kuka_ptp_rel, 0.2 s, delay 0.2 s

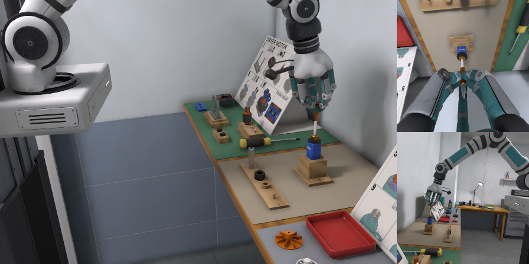R joints -4 38 92 2 37 -38, 699 56 206, 22 4 -97, 73 65 20, 8, tips 0 -12 146, 12 -4 145, 7 10 146, -7 10 146, -11 -4 145. Torso joints 779. Base. Camera 372 -875 550, 2 92 -39, 100 -5 -6

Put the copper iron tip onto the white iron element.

PTP_REL {A1 0.06, A2 0.96, A3 0.12, A4 0.09, A5 -1.09, A6 -0.17}
GRIP(0.0)
